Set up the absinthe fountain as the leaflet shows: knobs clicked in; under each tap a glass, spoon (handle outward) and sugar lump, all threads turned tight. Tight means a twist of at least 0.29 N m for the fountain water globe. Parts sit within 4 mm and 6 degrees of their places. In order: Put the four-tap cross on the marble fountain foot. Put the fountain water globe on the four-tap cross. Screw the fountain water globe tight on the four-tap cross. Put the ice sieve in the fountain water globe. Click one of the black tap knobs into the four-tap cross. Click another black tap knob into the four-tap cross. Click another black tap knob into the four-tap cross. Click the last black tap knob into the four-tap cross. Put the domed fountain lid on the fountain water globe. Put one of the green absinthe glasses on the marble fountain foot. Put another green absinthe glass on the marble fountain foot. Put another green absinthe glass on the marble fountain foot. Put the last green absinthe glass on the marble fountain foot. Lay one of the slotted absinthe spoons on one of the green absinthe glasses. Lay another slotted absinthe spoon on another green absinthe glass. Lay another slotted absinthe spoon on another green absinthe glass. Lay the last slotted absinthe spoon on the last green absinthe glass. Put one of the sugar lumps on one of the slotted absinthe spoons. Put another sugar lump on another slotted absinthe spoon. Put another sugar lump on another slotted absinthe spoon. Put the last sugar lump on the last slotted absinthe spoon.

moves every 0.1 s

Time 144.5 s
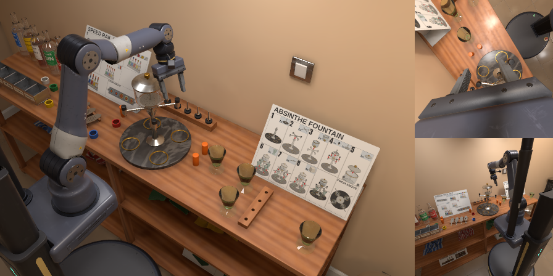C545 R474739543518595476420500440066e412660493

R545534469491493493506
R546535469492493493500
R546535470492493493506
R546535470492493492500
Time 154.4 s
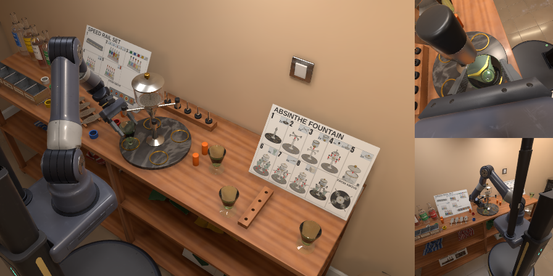C545 R421793556558570459442500418072e388683531

R500501499500500500524
hold
hold
hold
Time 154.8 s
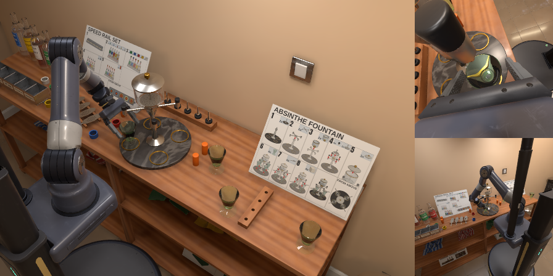C545 R420794556558570459442500418096e388683532

hold
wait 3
R496493502
R490486506
R485480510
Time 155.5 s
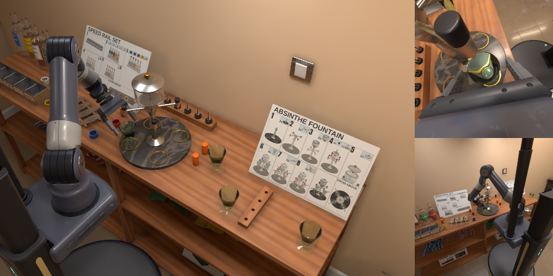C545 R417790558558570459443500418096e386682531

R482478509
R478476502
R476474493500501500500
R474474478
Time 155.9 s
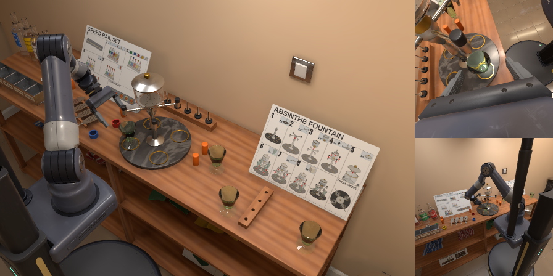C545 R407779557558570459442500419096e382677526

R474475466501502500500
R481477455501503501500
R493482450500505501500
R508487447500506501500
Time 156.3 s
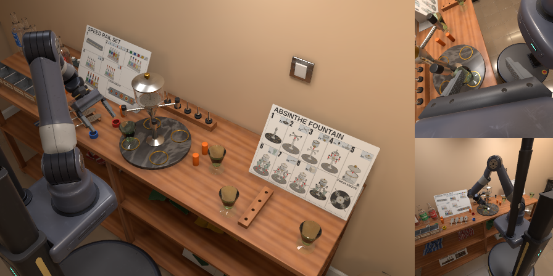C545 R401771538556571457438501421096e379666511

R522492447501508502500
R534495447501509502500
R540497448501509502500
R543499449501509502500
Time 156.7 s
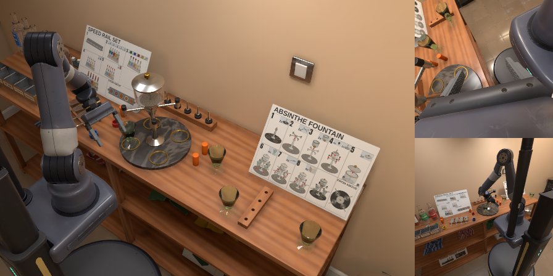C545 R416769515547574452429500430096e387658496

R544500453501508501500
R548502459501507500500
R553504465500507500500
R558507474499506500500
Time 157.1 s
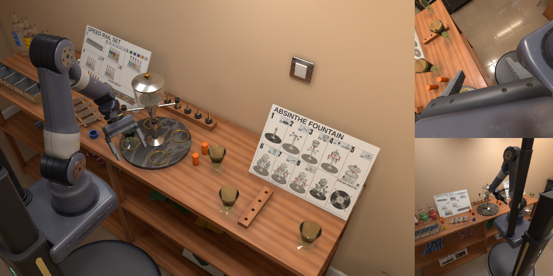C545 R437770499541575448421500439096e396655487

R562509480499506499500
R563510484499505498500
R564511485499504498500
R564511486499504499500
